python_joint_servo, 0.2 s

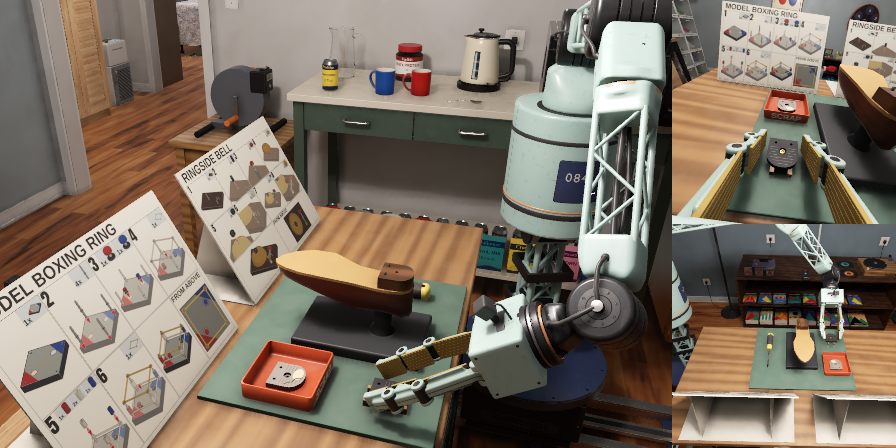R joints 20 75 64 -67 66 -46, 856 -603 870, -29 -79 -55, -94 34 0, 67. Torso joints 229. Base. Camera 1602 -733 1505, -90 5 -43, 6 100 1
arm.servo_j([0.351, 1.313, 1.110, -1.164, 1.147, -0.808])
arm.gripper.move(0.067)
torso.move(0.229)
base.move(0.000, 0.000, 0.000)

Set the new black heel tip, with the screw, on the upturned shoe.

arm.gripper.move(0.027)
